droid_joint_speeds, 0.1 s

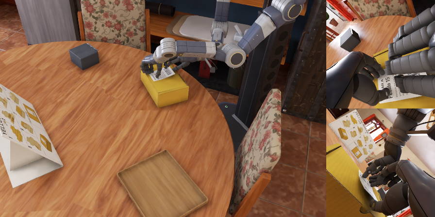R joints -54 12 4 83 -80 -68 62, 512 -11 116, 62 -40 -67, 75 6 66, 43, tips 15 17 125, 21 75 125, 4 76 125, -12 76 122, -27 78 109. L joints -8 53 -14 47 44 -80 -63, 592 -25 100, 0 -1 -100, -17 98 -1, 30, tips 15 -24 124, 21 -70 125, 4 -70 125, -13 -71 122, -28 -73 109. Torso joints 600. Base. Camera 1171 1096 1038, -36 -64 -68, -88 48 2

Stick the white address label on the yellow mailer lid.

[-0.11, -0.12, -0.08, 0.17, 0.01, -0.20, -0.02, 0.55, 0.000, 0.000, 0.000, 0.000, 0.000, 0.000, 0.000, 0.000, 0.000, 0.000, 0.000, 0.000, 0.000, 0.000, 0.000, 0.00, 0.00, 0.00, 0.00, 0.00, 0.00, 0.00, 0.61, 0.000, 0.000, 0.000, 0.000, 0.000, 0.000, 0.000, 0.000, 0.000, 0.000, 0.000, 0.000, 0.000, 0.000, 0.000, 0.000, 0.000, 0.000, 0.00]
